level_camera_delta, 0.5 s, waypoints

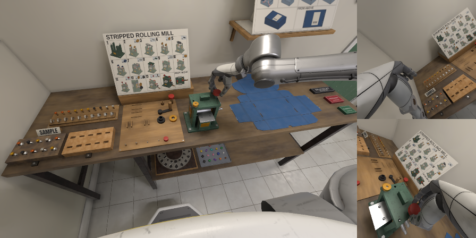R 173 402 476, 1 100 -1, -64 2 76, 25, tips 15 30 134, 26 72 135, 6 71 135, -11 45 61. L -569 153 220, 0 100 0, 16 0 -99, 104, tips 9 10 133, 25 -112 135, 6 -113 135, -11 -113 131. Base. Head -9 51. Camera 599, 0 78 62, 100 0 0

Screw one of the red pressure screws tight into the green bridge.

R499499500501616500483t502530489i498486496m499488495r500502499 L501500500500500500500 B500500500
